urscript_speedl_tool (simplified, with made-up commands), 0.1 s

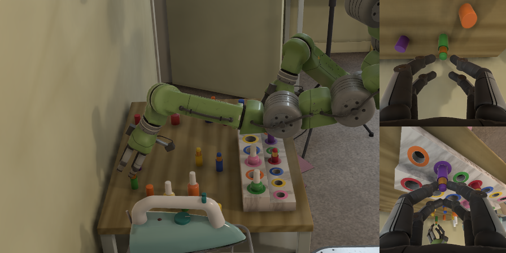R 192 856 1399, -37 91 -21, 49 0 -87, 10, tips 18 -13 146, 18 13 146, -18 6 144, -18 -5 144. L -225 870 1238, -49 87 5, -11 0 -99, 25, tips 18 20 147, 18 -21 147, -18 -20 146, -18 20 146. Base. Camera 946, -3 52 86, 100 5 0

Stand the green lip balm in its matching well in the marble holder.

right: speedl(in_tool([0.011, 0.001, 0.020, 0.00, 0.00, 0.00]), a=5)
right: rq_move(255)
right: set_thumb([0.000, 0.000, 0.000])
right: set_index([0.000, 0.000, 0.000])
right: set_middle([0.000, 0.000, 0.000])
right: set_ring([0.000, 0.000, 0.000])
left: speedl(in_tool([0.011, -0.001, 0.018, 0.00, 0.00, 0.00]), a=5)
left: rq_move(205)
left: set_thumb([0.000, 0.000, 0.000])
left: set_index([0.000, 0.000, 0.000])
left: set_middle([0.000, 0.000, 0.000])
left: set_ring([0.000, 0.000, 0.000])
set_base([0.000, 0.000, 0.00])
